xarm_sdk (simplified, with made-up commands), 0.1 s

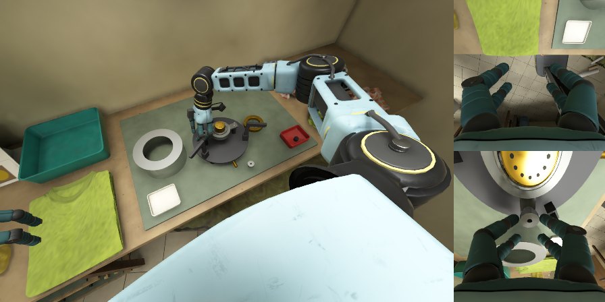R 501 -172 132, -5 25 -97, -99 10 7, 30, tips 18 -23 131, 19 23 132, -19 22 130, -19 -22 130. L 346 294 313, 0 -3 -100, -11 -99 3, 62, tips 19 39 131, 19 -39 131, -19 -39 131, -19 39 131. Base. Head -34 59. Camera 110 -37 664, 43 -29 -86, -56 -83 0
right.set_servo_cartesian([501.4, -172.2, 131.6, 175.6, 14.2, -96.9])
right.set_gripper_position(231)
right.move_thumb(18.5, -23.2, 131.2)
right.move_index(18.6, 23.3, 131.6)
right.move_middle(-18.6, 22.4, 130.3)
right.move_ring(-18.6, -22.5, 130.3)
left.set_servo_cartesian([346.5, 293.9, 313.4, 178.6, -0.2, -6.4])
left.set_gripper_position(470)
left.move_thumb(18.6, 39.0, 131.2)
left.move_index(18.6, -38.9, 131.1)
left.move_middle(-18.6, -38.6, 131.2)
left.move_ring(-18.6, 38.6, 131.3)
base.move(0.0, 0.0, 0.0)
head.move(-33.9, 59.0)

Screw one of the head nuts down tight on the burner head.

right.set_servo_cartesian([499.6, -172.3, 132.0, 175.8, 14.6, -91.9])
right.set_gripper_position(246)
right.move_thumb(18.5, -24.3, 131.2)
right.move_index(18.6, 24.3, 131.6)
right.move_middle(-18.6, 23.5, 130.2)
right.move_ring(-18.6, -23.5, 131.0)
left.set_servo_cartesian([346.3, 294.1, 313.3, 178.5, -0.2, -6.4])
left.set_gripper_position(472)
left.move_thumb(18.6, 39.2, 131.2)
left.move_index(18.6, -38.4, 131.2)
left.move_middle(-18.6, -38.4, 131.2)
left.move_ring(-18.6, 38.9, 131.3)
